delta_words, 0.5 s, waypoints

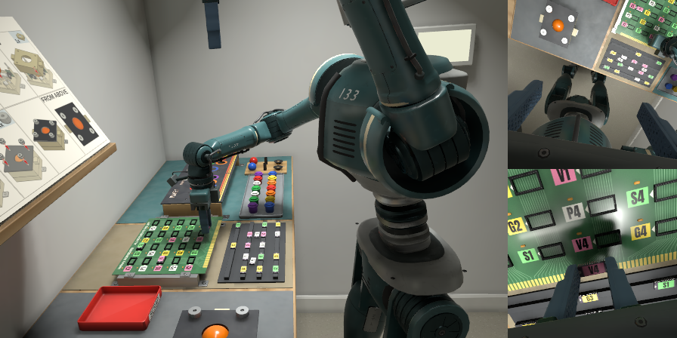R -169 552 1090, 0 100 0, 7 0 100, 31. L -74 44 827, 0 100 0, -7 0 100, 110. Base. Camera 1482, -2 34 94, 100 7 0

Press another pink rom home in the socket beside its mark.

R left 20 down 10 away 27 tipleft 1 close 16 L right 0
